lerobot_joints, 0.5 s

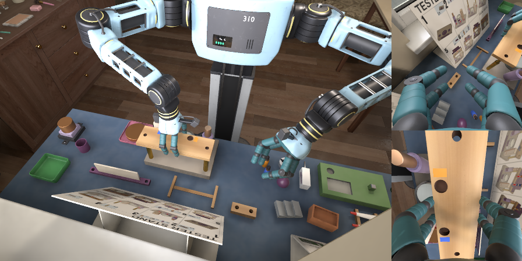R joints 96 44 -106 110 -88 74 -114, 439 -132 170, 0 7 -100, 100 -2 0, 73, tips 19 -44 131, 19 45 131, -19 45 131, -19 -45 131. L joints 88 66 -91 114 -88 45 -99, 523 149 251, 40 -53 -75, -81 -58 -2, 34, tips 19 25 131, 19 -25 131, -19 -24 131, -19 24 131. Torso joints 752. Base. Camera 870 44 792, -61 -15 -77, -23 97 0
{"right_j1.pos": 96.2, "right_j2.pos": 44.1, "right_j3.pos": -105.9, "right_j4.pos": 110.3, "right_j5.pos": -88.3, "right_j6.pos": 73.6, "right_j7.pos": -113.6, "right_grip.pos": 65, "right_thumb_x.pos": 18.8, "right_thumb_y.pos": -44.2, "right_thumb_z.pos": 130.7, "right_index_x.pos": 18.6, "right_index_y.pos": 45.0, "right_index_z.pos": 131.4, "right_middle_x.pos": -18.6, "right_middle_y.pos": 44.8, "right_middle_z.pos": 131.3, "right_ring_x.pos": -18.6, "right_ring_y.pos": -44.6, "right_ring_z.pos": 131.2, "left_j1.pos": 87.6, "left_j2.pos": 65.7, "left_j3.pos": -91.5, "left_j4.pos": 114.0, "left_j5.pos": -88.1, "left_j6.pos": 45.4, "left_j7.pos": -98.5, "left_grip.pos": 30, "left_thumb_x.pos": 18.9, "left_thumb_y.pos": 24.7, "left_thumb_z.pos": 131.3, "left_index_x.pos": 18.6, "left_index_y.pos": -25.1, "left_index_z.pos": 131.0, "left_middle_x.pos": -18.6, "left_middle_y.pos": -24.2, "left_middle_z.pos": 130.7, "left_ring_x.pos": -18.6, "left_ring_y.pos": 24.3, "left_ring_z.pos": 131.3, "t1.pos": 751.9, "forward.pos": 0.0, "left.pos": 0.0, "turn_left.pos": 0.0}

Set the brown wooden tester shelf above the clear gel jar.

{"right_j1.pos": 95.2, "right_j2.pos": 44.1, "right_j3.pos": -106.3, "right_j4.pos": 110.2, "right_j5.pos": -89.4, "right_j6.pos": 72.6, "right_j7.pos": -113.5, "right_grip.pos": 52, "right_thumb_x.pos": 18.7, "right_thumb_y.pos": -14.3, "right_thumb_z.pos": 125.8, "right_index_x.pos": 18.6, "right_index_y.pos": -0.8, "right_index_z.pos": 119.2, "right_middle_x.pos": -18.6, "right_middle_y.pos": -2.3, "right_middle_z.pos": 119.3, "right_ring_x.pos": -18.6, "right_ring_y.pos": 1.6, "right_ring_z.pos": 119.0, "left_j1.pos": 87.6, "left_j2.pos": 65.8, "left_j3.pos": -91.5, "left_j4.pos": 114.1, "left_j5.pos": -88.2, "left_j6.pos": 45.4, "left_j7.pos": -98.4, "left_grip.pos": 30, "left_thumb_x.pos": 18.9, "left_thumb_y.pos": 24.6, "left_thumb_z.pos": 131.4, "left_index_x.pos": 18.6, "left_index_y.pos": -25.5, "left_index_z.pos": 130.8, "left_middle_x.pos": -18.6, "left_middle_y.pos": -24.5, "left_middle_z.pos": 130.7, "left_ring_x.pos": -18.6, "left_ring_y.pos": 23.9, "left_ring_z.pos": 131.2, "t1.pos": 752.0, "forward.pos": 0.1, "left.pos": 0.0, "turn_left.pos": 0.0}
